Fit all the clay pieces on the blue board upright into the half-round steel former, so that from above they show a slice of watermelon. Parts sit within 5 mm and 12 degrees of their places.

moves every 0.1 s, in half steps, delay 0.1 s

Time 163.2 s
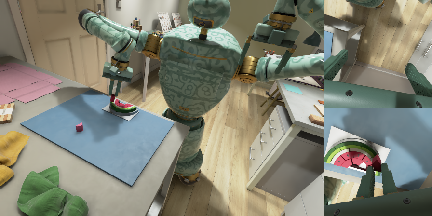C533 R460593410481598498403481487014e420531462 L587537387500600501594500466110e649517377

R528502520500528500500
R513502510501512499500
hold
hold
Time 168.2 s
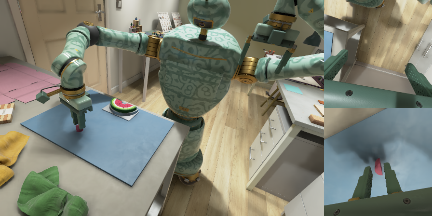C533 R438605368500600500419500558023e426541438 L586537387500600501594500466110e649517377

R499498501500500500486
hold
R501498501
hold
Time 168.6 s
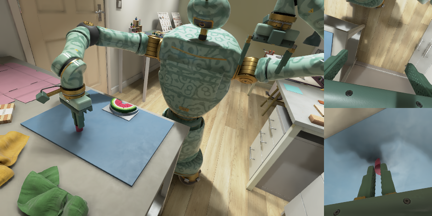C533 R438605368500600500419500558011e426541438 L586537387500600501594500466110e649517377

hold
hold
R501488501
R503474506500504500500
R514458520500518500500
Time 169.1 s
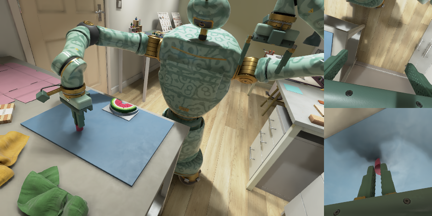C533 R438603368500600501419500558011e426540438 L586537387500600501594500466110e649517377

R527450538500534500500
R544454560500554500500
R557468579500572500500
R563484587501580499500
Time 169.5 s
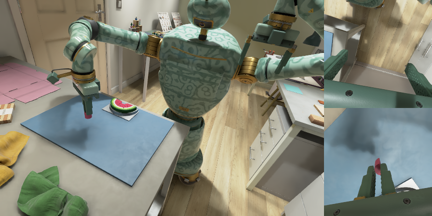C533 R445594378500600500441500581011e424537445 L586537387500600501594500466110e649517377

R565494588501580499500e482508550
R565502588501580499500e485506547
R565504588501580499500
R562504586501578499500
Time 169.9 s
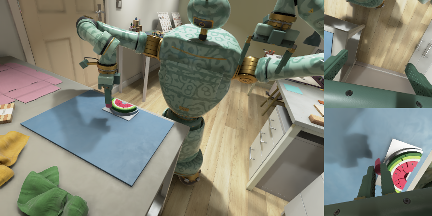C533 R459593397500600500497500600011e420538456 L586537387500600501594500466110e649517377

R556506577501570499500
R540506556501550499500
R523504531501528499500
R510500513501512499500
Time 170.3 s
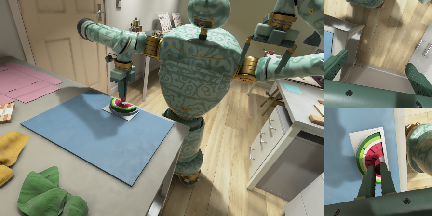C533 R469594410499600500540501592011e418541461 L586537387500600501594500466110e649517377

R503500506
hold
hold
R500504500
R500508500
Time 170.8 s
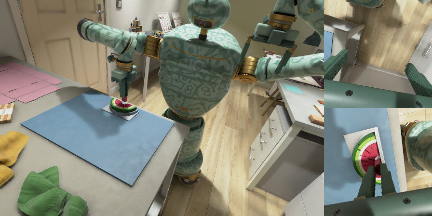C533 R469594411500600500542500591011e418541462 L586537387500600501594500466110e649517377

R501512501
R501514501
R501510501
hold
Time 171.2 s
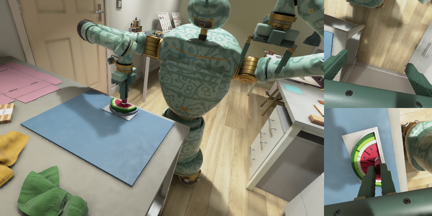C533 R469597411500600500542500591011e418542461 L586537387500600501594500466110e649517377

hold
hold
R500510500
R500522500
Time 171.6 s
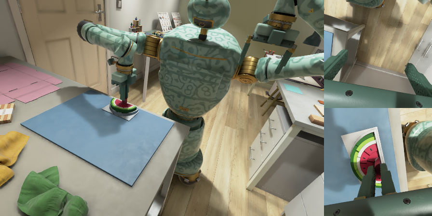C533 R470598411500600500542500591011e418543461 L586537387500600501594500466110e649517377

R499520501
R500510503
R501506501
R500506500
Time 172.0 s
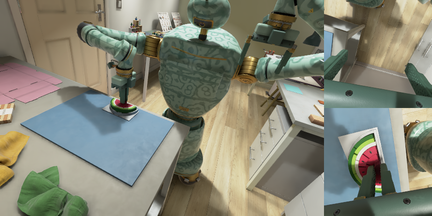C533 R469601412500600500542500591011e418544461 L586537387500600501594500466110e649517377

R500504500
R500502500500502500504
R501500501
R501498501500500500500
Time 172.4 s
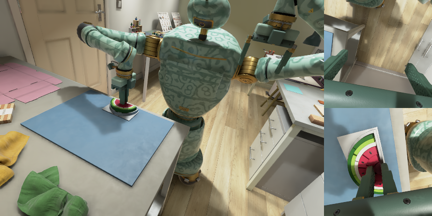C533 R469602411500600500543500590015e418545461 L586537387500600501594500466110e649517377

hold
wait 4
R499492501
R499478501500500500540
R492450503500500500540
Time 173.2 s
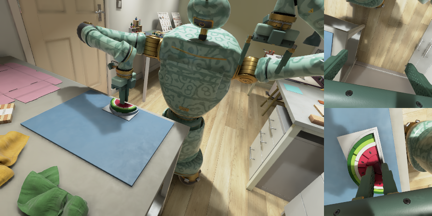C533 R469602411500600500543500590015e418545461 L586537387500600501594500466110e649517377

R482426504500500500540
R463416506500500500540
R449418509500500500540
R456440508500500500517
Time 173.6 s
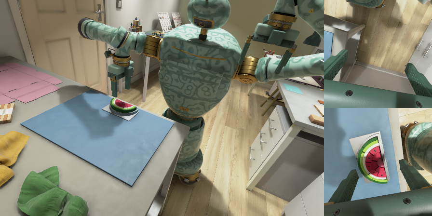C533 R465588412500600500543500590093e418540466 L586537387500600501594500466110e649517377

R472466506
R487486502
hold
hold
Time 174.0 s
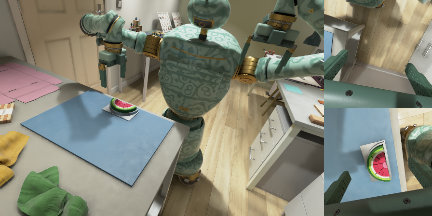C533 R458579413501600500543500590110e417538471 L586537387500600501594500466110e649517377

hold
hold
hold
hold
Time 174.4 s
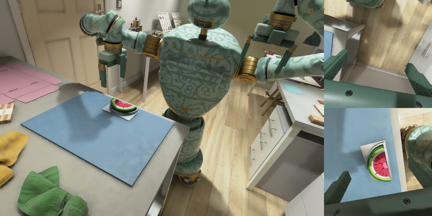C533 R458579413500600500543500590110e417538471 L586537387500600501594500466110e649517377

hold
hold
hold
hold
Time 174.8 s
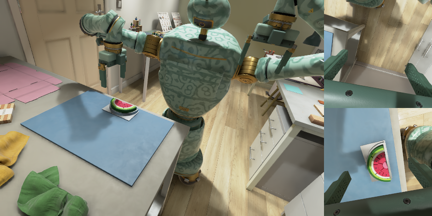C533 R458579413500600500543500590110e417538471 L586537387500600501594500466110e649517377

done
